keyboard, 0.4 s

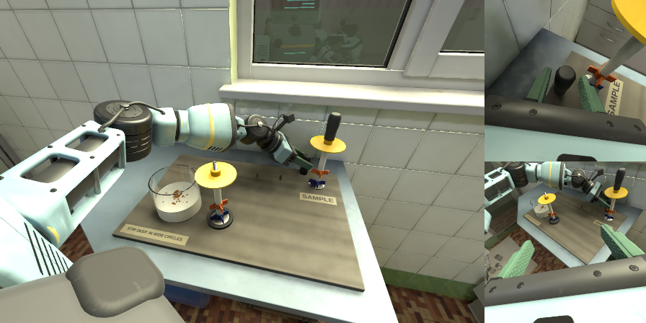R 230 144 90, -53 39 75, 80 -5 60, 110. L 200 370 530, 84 55 6, 7 0 -100, 45. Base. Camera 432, 0 58 82, 100 0 0

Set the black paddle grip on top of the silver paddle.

L> r1 x20
